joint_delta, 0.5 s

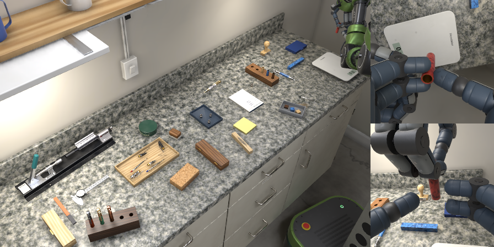R joints 25 -3 118 89 -87 25, 576 -225 244, 93 38 0, 38 -93 0, 25, tips 0 -21 129, 12 20 130, -12 20 130. L joints -43 52 74 -23 -93 -150, 606 -217 258, 0 1 -100, 100 -9 -1, 1, tips 0 9 129, 12 -10 131, -12 -8 130. Torso joints 683. Base. Camera -505 1232 1206, 63 -34 -70, -48 -88 -1

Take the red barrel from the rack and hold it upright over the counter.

R503501497502499500501t500500500i500500500m500500500 L499502494499503502499t500496498i500503499m500503498 B470622509
